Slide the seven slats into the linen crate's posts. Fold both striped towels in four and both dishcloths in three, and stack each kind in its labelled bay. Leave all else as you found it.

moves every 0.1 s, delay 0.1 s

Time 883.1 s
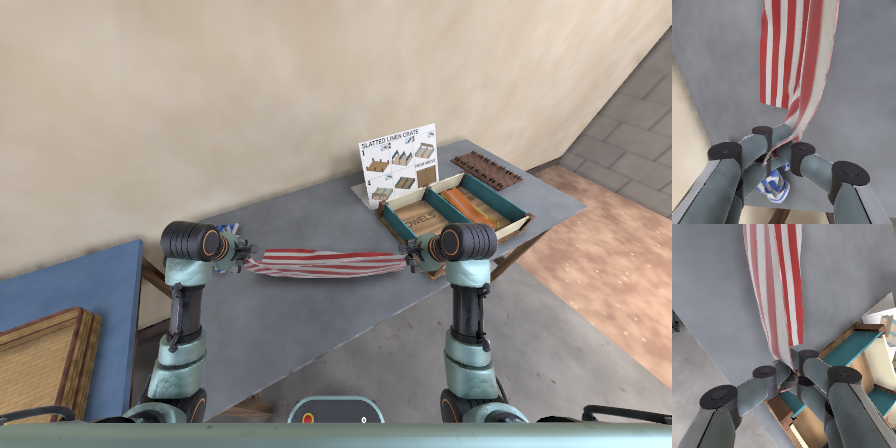C548 R552633340484588545500455589000t500497645i512504648m488501646e562632252 L435633340500589546500546411000t500502643i512499646m488499646e428631252 E500548

R498468532507501498500 L499468532507500500500
R498467533507501498500 L499467533508500500500
R498470533507502498500 L498470532507500500500
R498470535508502498500 L498469534507500500500
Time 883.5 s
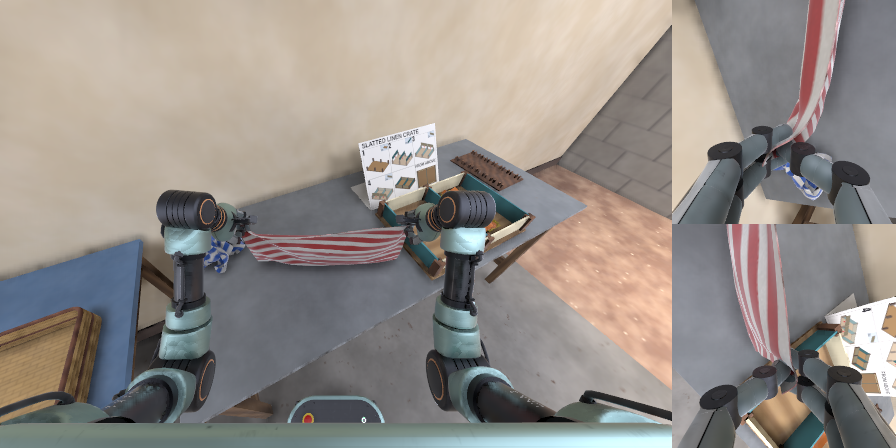C548 R551620355487584553500446584000t500497645i512504648m488501646e558627267 L434620355500584555500555416000t500502643i512499646m488499646e429626266 E500548

R497472535507502497500 L498471535506500500500
R497472536506502497500 L498472536506500501500
R497475537505502498500 L497475538506500501500
R497480540505502498500 L497479540506500500500
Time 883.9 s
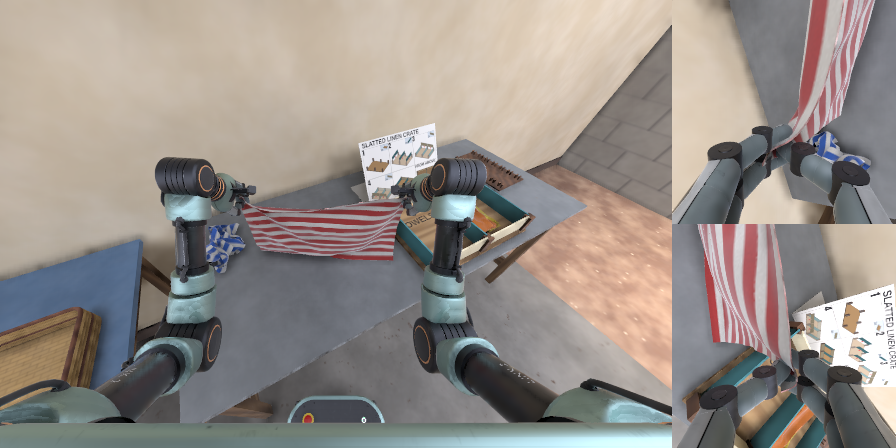C548 R550608370492579561500439579000t500497645i512504648m488501646e553619280 L433607370500579561500561421000t500502643i512499646m488499646e430619280 E500548

R496487542 L497487541
R496493542502501498500 L497493541
R498496538501501499500 L497496538500500500500
R498498532500501499500 L497497533
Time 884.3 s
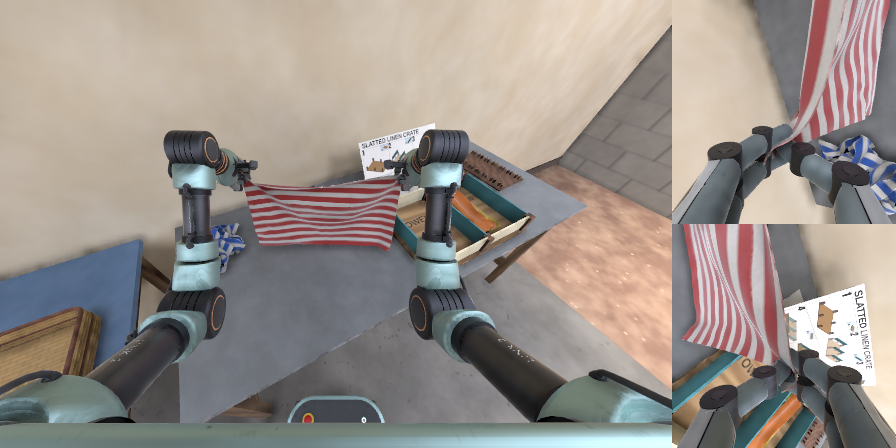C548 R548602389495577564500436577000t500497645i512504648m488501646e551610291 L432602388500576565500565424000t500502643i512499646m488499646e432610291 E500548

R499498523 L498498524
R498499515500500500500 L499498515
R500499507 L499499506
hold
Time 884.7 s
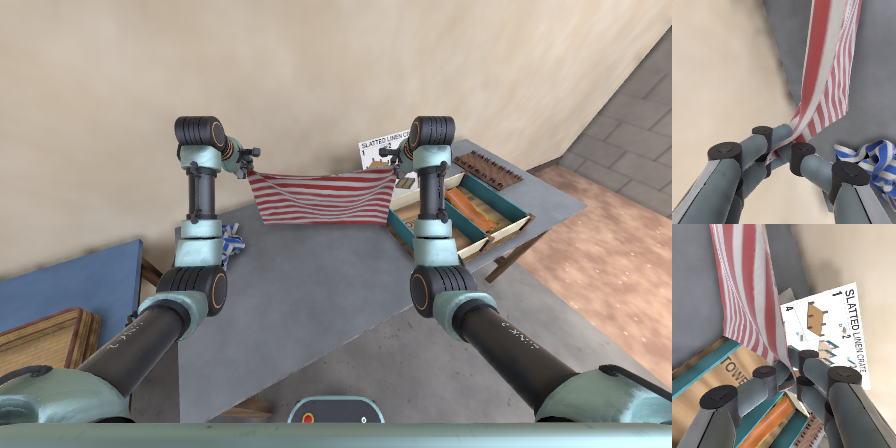C548 R547601400496577564500436577000t500497645i512504648m488501646e551602297 L431601400500576565500565424000t500502643i512499646m488499646e433603297 E500548

hold
hold
hold
L500499499
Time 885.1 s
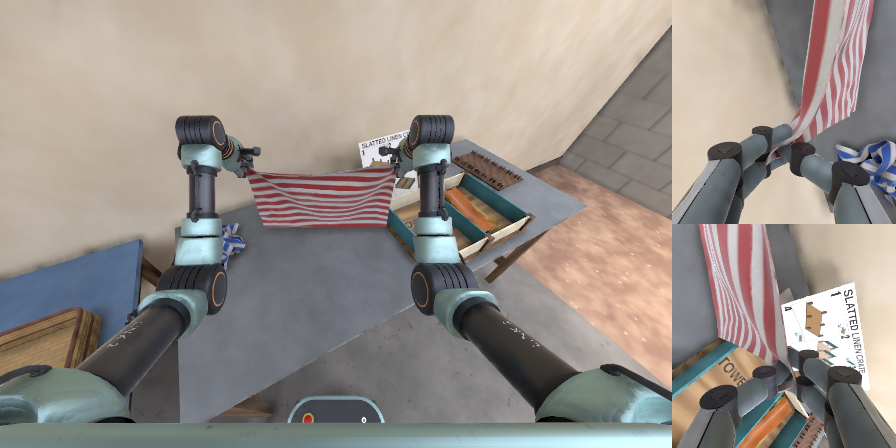C548 R547601400496577564500436577000t500497645i512504648m488501646e552602298 L431601400500576565500565424000t500502643i512499646m488499646e432602297 E500548

hold
hold
hold
hold
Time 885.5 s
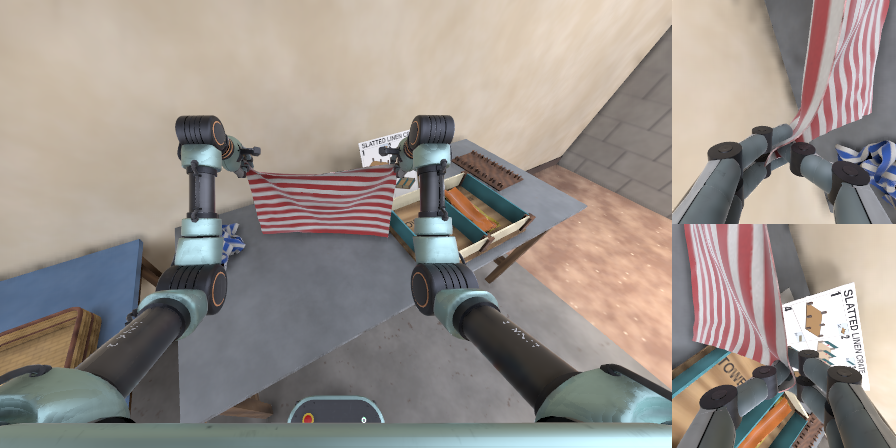C548 R547601400496577564500436577000t500497645i512504648m488501646e552602298 L431601400500576565500565424000t500502643i512499646m488499646e432602297 E500548

hold
hold
hold
hold
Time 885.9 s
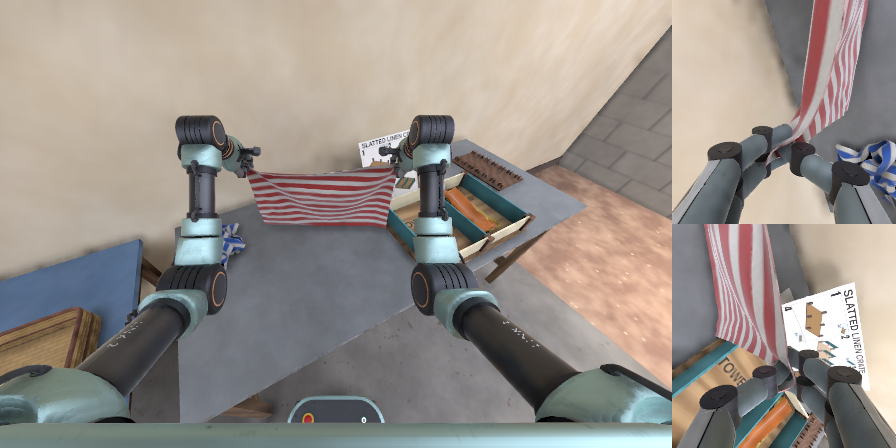C548 R547601400496577564500436577000t500497645i512504648m488501646e552602298 L431601400500576565500565424000t500502643i512499646m488499646e433602297 E500548

hold
hold
hold
hold
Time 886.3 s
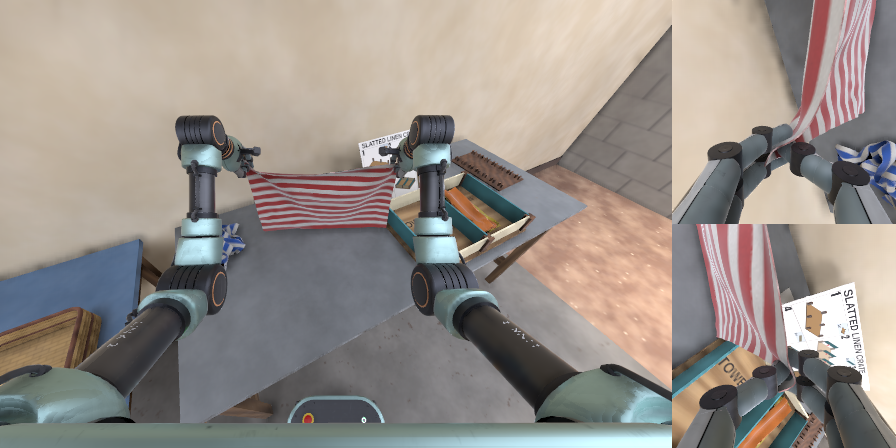C548 R547601400496577564500436577000t500497645i512504648m488501646e552602298 L431601400500576565500565424000t500502643i512499646m488499646e433602297 E500548

hold
hold
hold
hold
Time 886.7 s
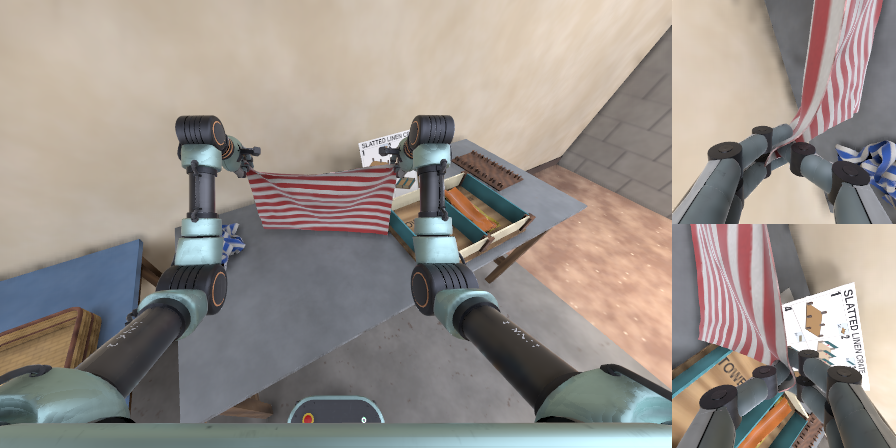C548 R547601400496577564500436577000t500497645i512504648m488501646e552602298 L431601400500576565500565424000t500502643i512499646m488499646e433602297 E500548

hold
hold
hold
hold
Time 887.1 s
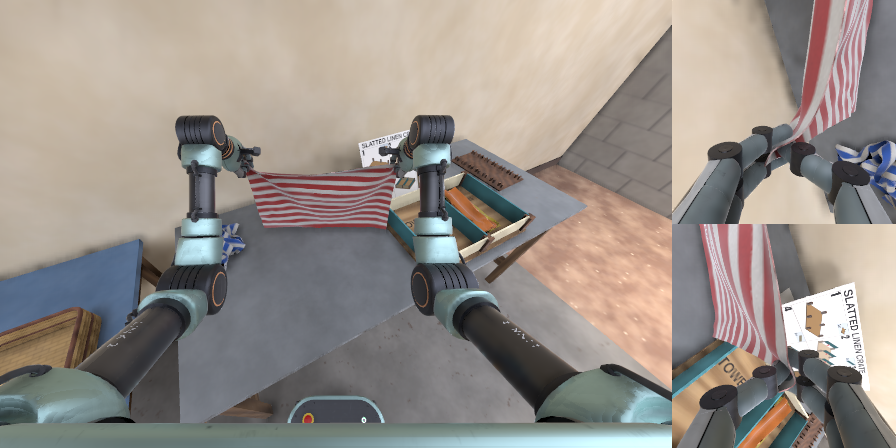C548 R547601400496577564500436577000t500497645i512504648m488501646e552602298 L431601400500576565500565424000t500502643i512499646m488499646e433602297 E500548

hold
hold
hold
hold
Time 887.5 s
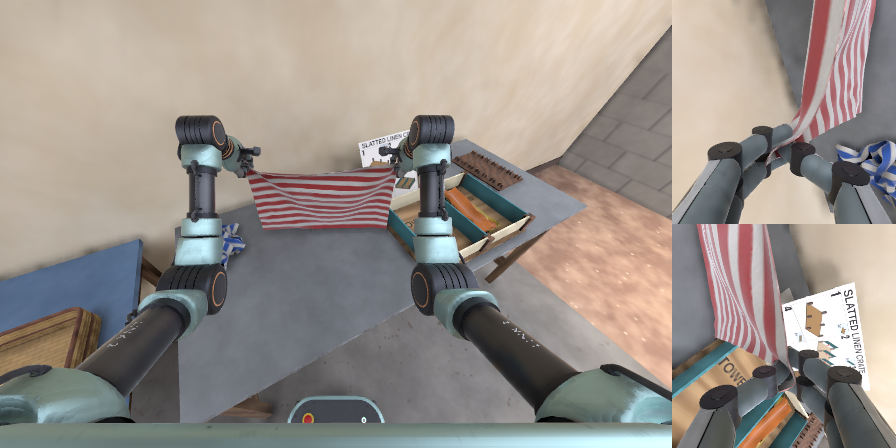C548 R547601400496577564500436577000t500497645i512504648m488501646e552602298 L431601400500576565500565424000t500502643i512499646m488499646e433602297 E500548

hold
hold
hold
hold
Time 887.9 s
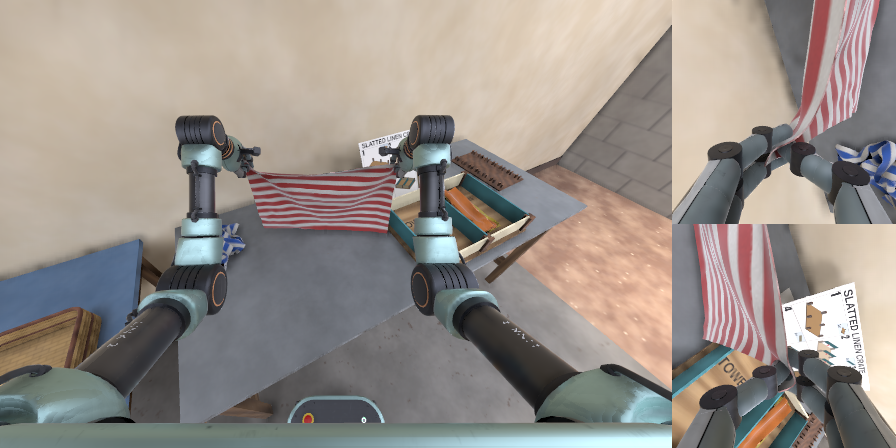C548 R547601400496577564500436577000t500497645i512504648m488501646e552602298 L431601400500576565500565424000t500502643i512499646m488499646e433602297 E500548

hold
hold
hold
hold
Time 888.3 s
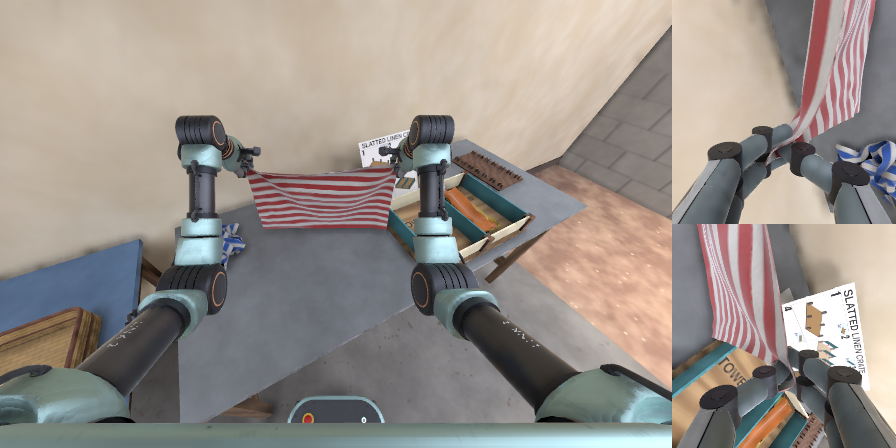C548 R547601400496577564500436577000t500497645i512504648m488501646e552602298 L431601400500576565500565424000t500502643i512499646m488499646e433602297 E500548

hold
hold
hold
hold
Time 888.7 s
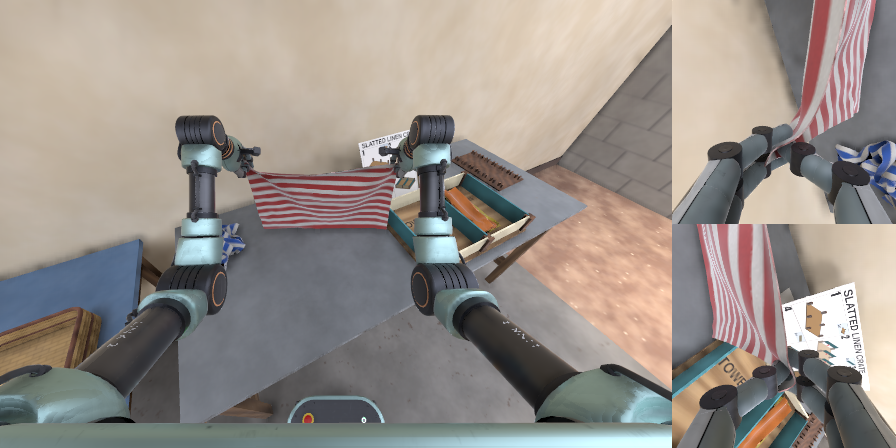C548 R547601400496577564500436577000t500497645i512504648m488501646e552602298 L431601400500576565500565424000t500502643i512499646m488499646e433602297 E500548

hold
hold
hold
R500501498 L500501498499501500500
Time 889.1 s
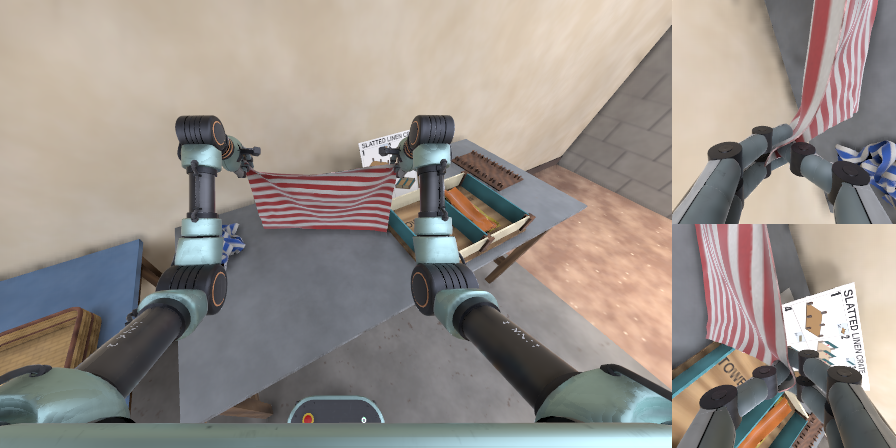C548 R547601400496577564500436577000t500497645i512504648m488500646e552602298 L431601400500576565500565424000t500502643i512499646m488499646e433602297 E500548

R500504497 L500504497
R500507495 L500507496499500500500
R501509493 L500510494
R501511491499501500500 L501512492499500501500
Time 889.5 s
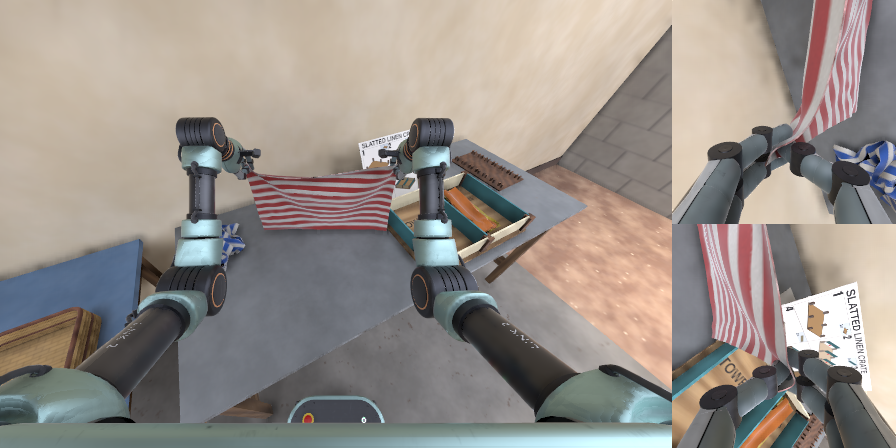C548 R547603400496577564500436577000t500497645i512504648m488500646e552603297 L431603399500577564500564423000t500502643i512499646m488499646e432603297 E500548

R502512489 L501513489498500501500
R502511487 L501511487
R502510486499500500500 L501510485499500500500
R501509484 L501509483
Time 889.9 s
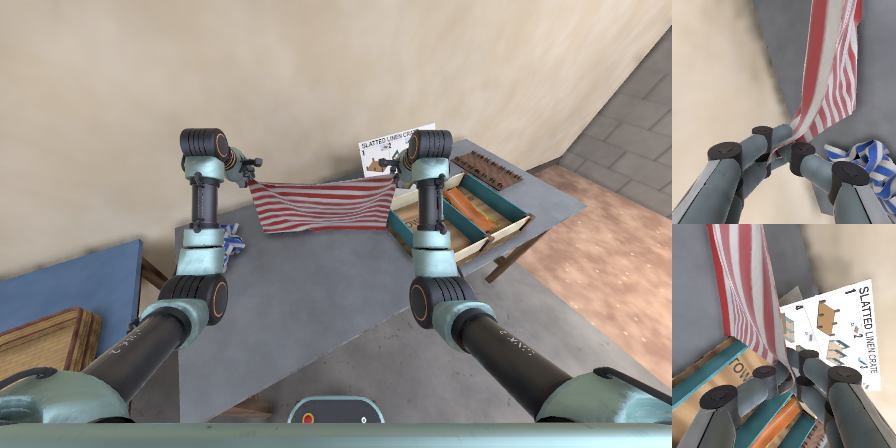C548 R548608396497578563500437578000t500497645i512504648m488500646e551608293 L431608396500578562500562422000t500502643i512499646m488499646e432607293 E500548

R501508483499500500500 L502508483499500500500
R502507482 L502507482
R502506482499500500500 L502505482499500500500
R502505482 L501504482
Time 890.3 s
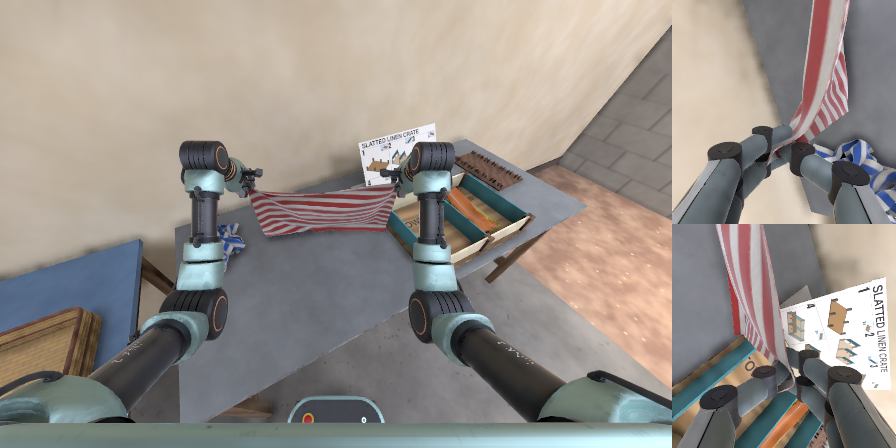C548 R549612389496578562500438578000t500497645i512504648m488500646e551613288 L432612389500579561500561421000t500502643i512499646m488499646e432612288 E500548

R502504482499499500500 L501504482499500500500
R502504481499499501500 L502504482
R502504481 L502504481499500500500
R502504482499500501500 L502504481
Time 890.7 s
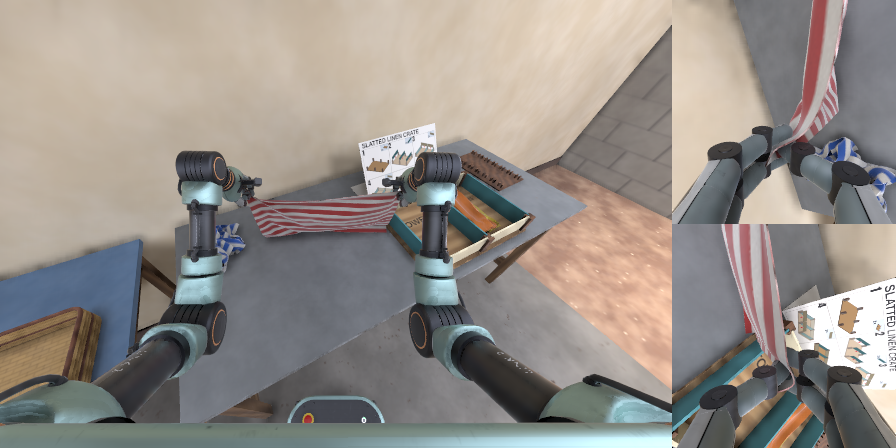C548 R549614382495579561500439579000t500497645i512504648m488500646e551617283 L432614382500580560500560420000t500502643i512499646m488499646e432616284 E500548

R502504482 L501504482499500500500
R502505482498499501500 L501505482498500500500
R502506482498499501500 L502505483498501500500
R502506482498499501500 L502506482498501500500
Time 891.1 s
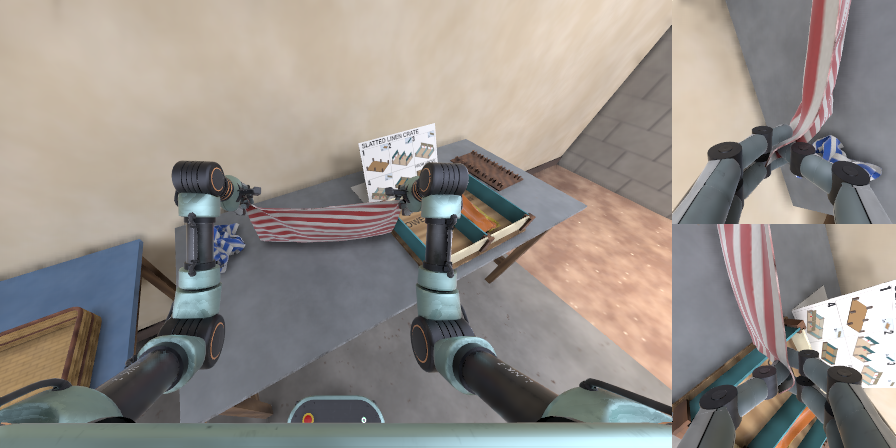C548 R550616374494580560500440580000t500497645i512504648m488500646e552620278 L433616374500581559500559419000t500502643i512499646m488499646e431620279 E500548

R501506483498499501500 L502506483497500500500
R501505485498499501500 L501506485
R501505487498500501500 L501505487498500500500
R501503491 L501503490
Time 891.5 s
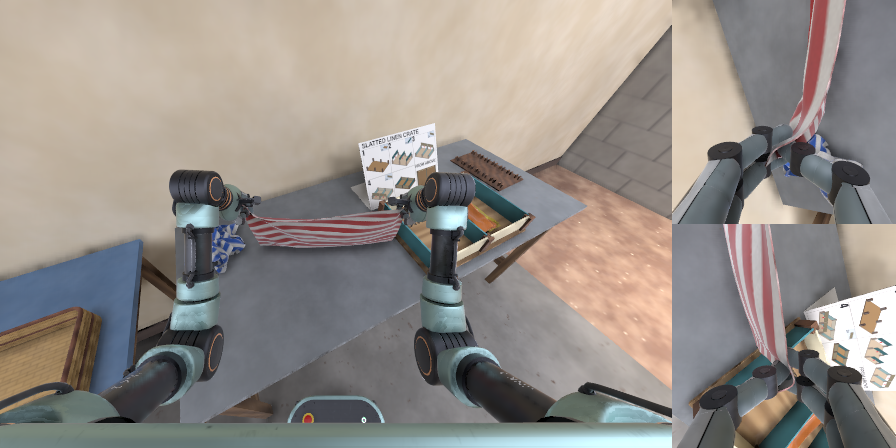C548 R550619368492582557500443582000t500497645i512504648m488500646e554623274 L434619368500582557500557418000t500502643i512499646m488499646e431622274 E500548

R501503493499500501500 L501501493
hold
hold
hold
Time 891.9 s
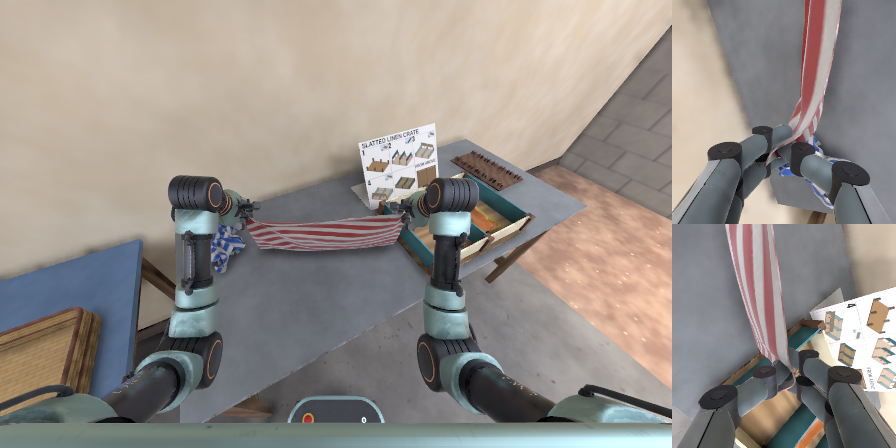C548 R551621365491582556501444583000t500497645i512504648m488500646e555624272 L434620365500583555500555417000t500502643i512499646m488499646e431624272 E500548

L500500499
hold
hold
hold
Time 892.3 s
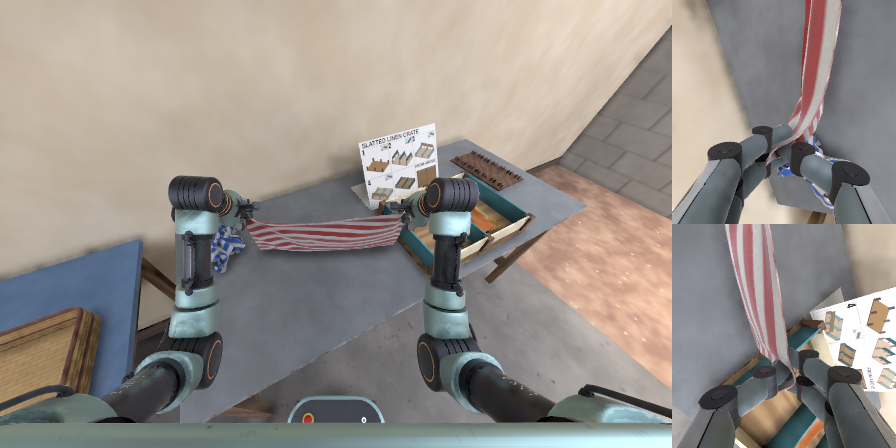C548 R551621365491582556501444583000t500497645i512504648m488500646e555624272 L434620365500583555500555417000t500502643i512499646m488499646e431624272 E500548

hold
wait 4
R500501496 L500501496
R500503492499499500500 L500503493499500500500
R500506487 L500506488
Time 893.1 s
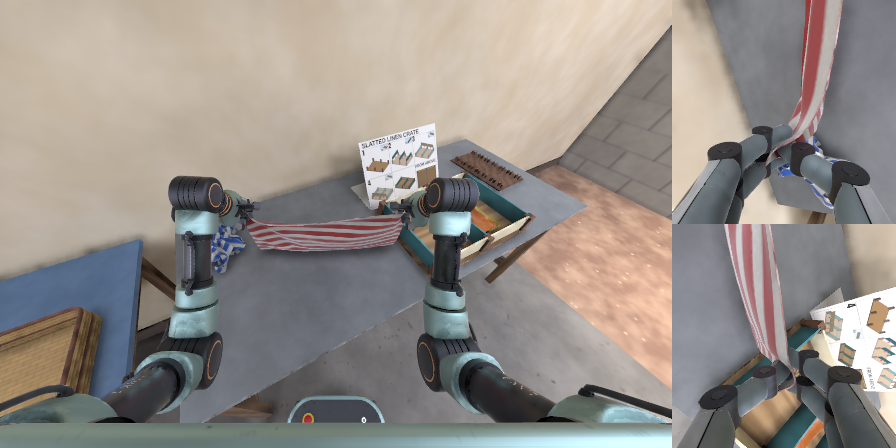C548 R551621364491582556501444583000t500497645i512504648m488501646e554625272 L434621364500583555500555417000t500502643i512499646m488499646e431624272 E500548

R501508484498499501500 L500509483498500500500
R501511479497499501500 L501512479
R501513476497499501500 L501513477498500501500
R501513475497499502500 L500514475497500501500
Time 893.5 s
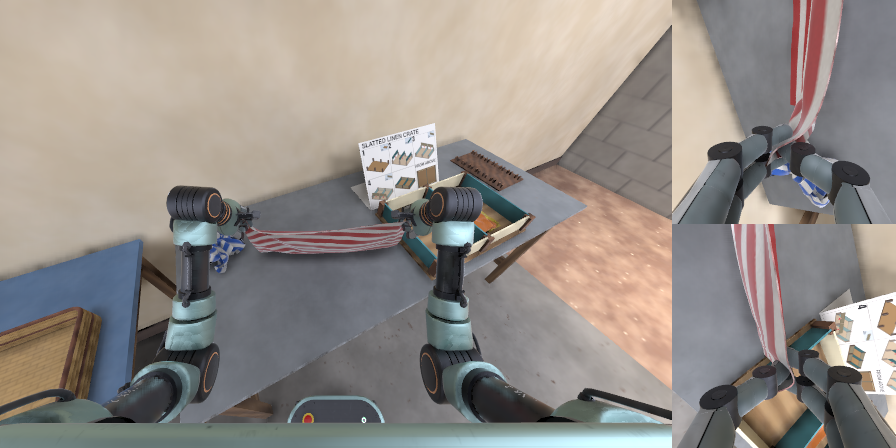C548 R551624358490584553500446584000t500497645i512504648m488501646e556627267 L434624358500584554500554416000t500502643i512499646m488499646e430626266 E500548

R501513475497499502500 L500513475496500500500
R502513475497499501500 L501513475496500500500
R501513476496499502500 L501513475497500500500
R501513475496499502500 L500513474497500500500
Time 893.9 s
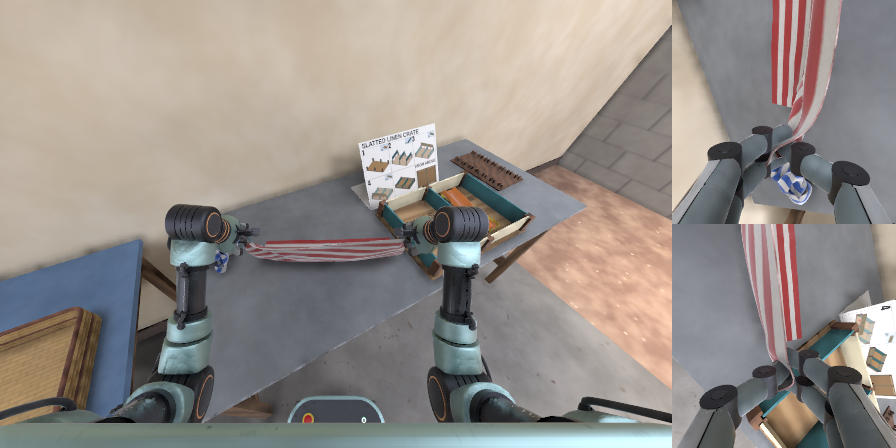C548 R551630348487586550499450587000t500497645i512504648m488500646e558631258 L434631348500587549500549413000t500502643i512499646m488499646e429630258 E500548

R501513474496499502500 L500513475496500500500
R500513475497499501500 L500513475496500500500
R500513475496499501500 L500513474496501500500
R500513475496499502500 L500512475496501500500
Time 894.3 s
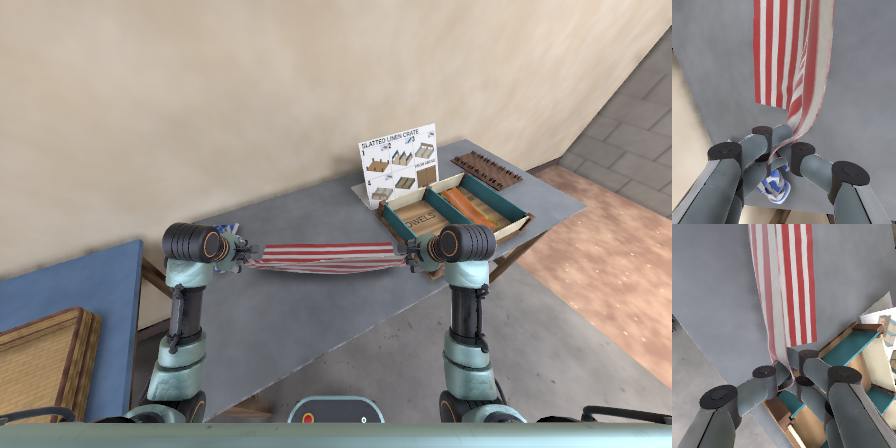C548 R552636338485588545499455589000t500497645i512504648m488500646e562633248 L434636337500589545500545411000t500502643i512499646m488499646e427632248 E500548

R501512475497499502500 L500512476497500500500
R501511477497499502500 L501511478497500500500
R500509481 L500509481497500500500
R500506487498500501500 L499507486
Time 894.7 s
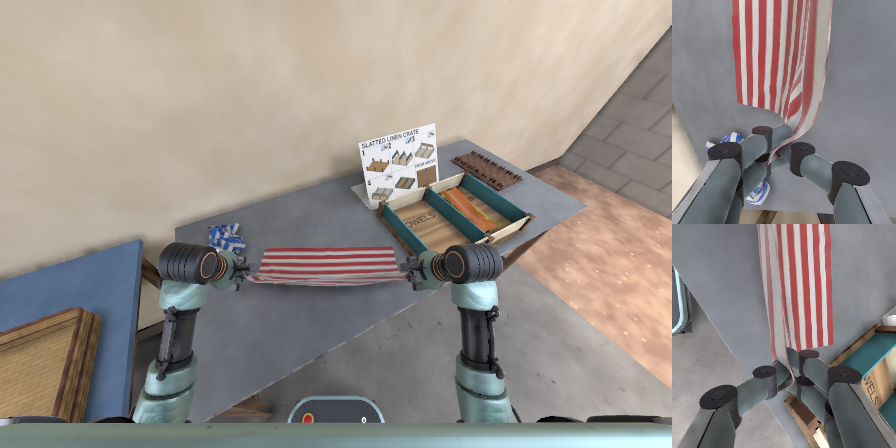C548 R552642327482590540499459591000t500497645i512504648m488501646e566634238 L434642327500591541500541409000t500502643i512499646m488499646e425632238 E500548

R500505491 L499505491499500500500
R500502495 L500502495
hold
hold
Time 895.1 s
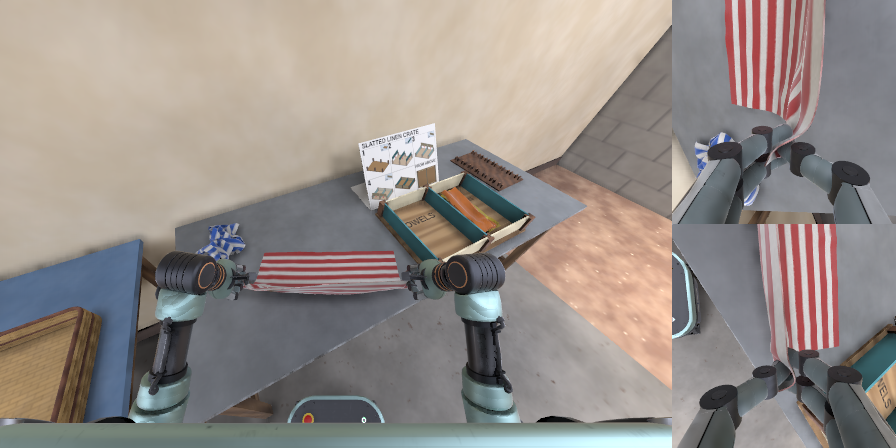C548 R552644323481590539500461592000t500497645i512504648m488501646e568634234 L434644323500592539500539408000t500502643i512499646m488499646e423632234 E500548

hold
hold
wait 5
R500500502499500500500 L500500502
R500501506 L501501505499500500500
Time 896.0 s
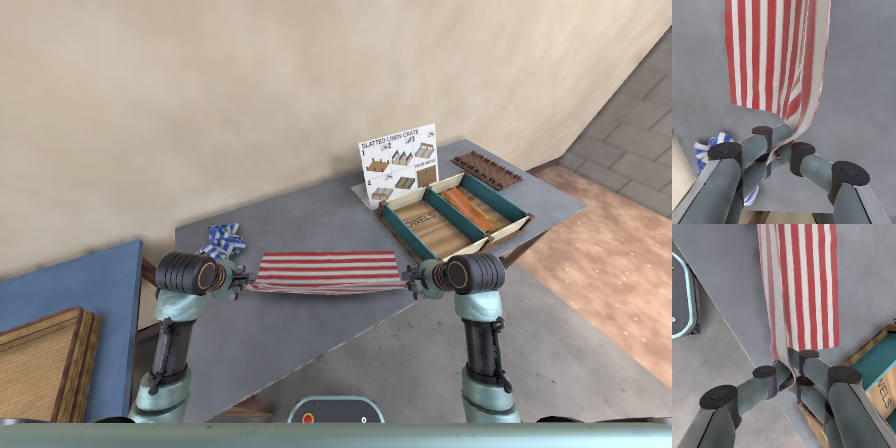C548 R552644323481590538500461592000t500497645i512504648m488501646e568634234 L434644323500592539500539408000t500502643i512499646m488499646e423632234 E500548

R500502511499500499500 L501502509
R500503514498501499500 L501502512498500501500
R500503518497501499500 L501503516497500501500
R500504521497501498500 L501503519497500500500
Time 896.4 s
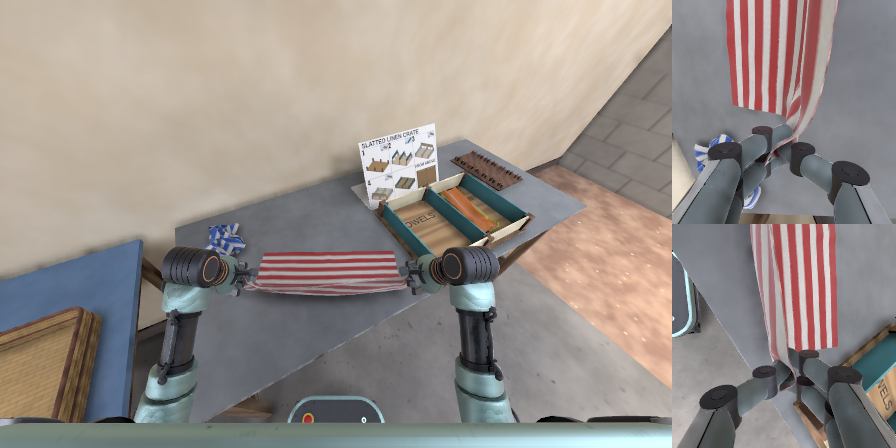C548 R552645328482591536500463593000t500497645i512504648m488501646e565634239 L435645327500593537500537407000t500502643i512499646m488499646e426633238 E500548

R500504523497501498500 L501504520497500500500
R499504522497500498500 L500504520497500500500
R499504522497500499500 L500504522497500500500
R500504522497501499500 L500504523497500500500
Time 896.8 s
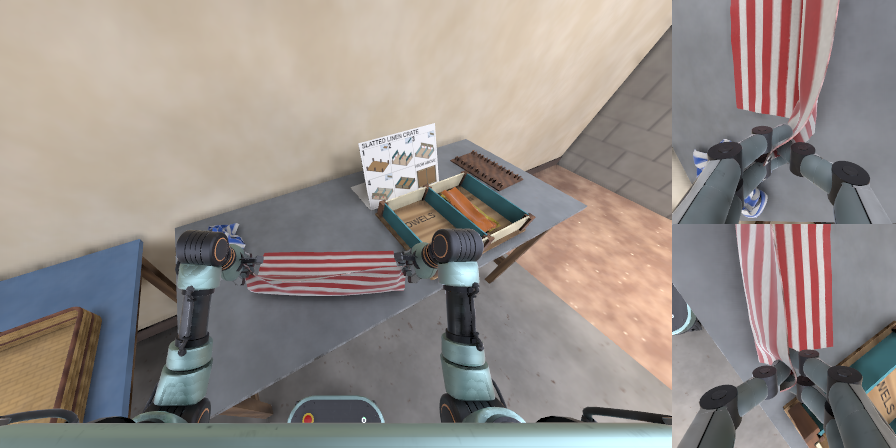C548 R551647337485594532499468595000t500497645i512504648m488501646e561633250 L435647335500594533500533406000t500502643i512499646m488499646e431632248 E500548

R501504522497501498500 L500504522497500500500
R500505522497501498500 L500505522497500500500
R500506521497501498500 L500507521497500501500
R500508520497500498500 L500508520497500501500
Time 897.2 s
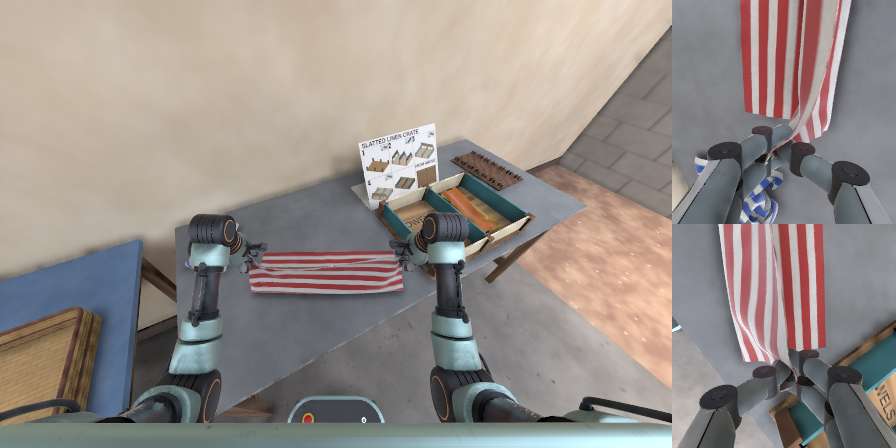C548 R551649346487595527500473596000t500497645i512504648m488501646e559630260 L435649345500596528500528404000t500502643i512499646m488499646e433630258 E500548

R500510520497500497500 L500509520497500500500
R500511519497501497500 L500511519497500500500
R499512518497501497500 L500513518497500500500
R500513517498501498500 L500513517497500500500
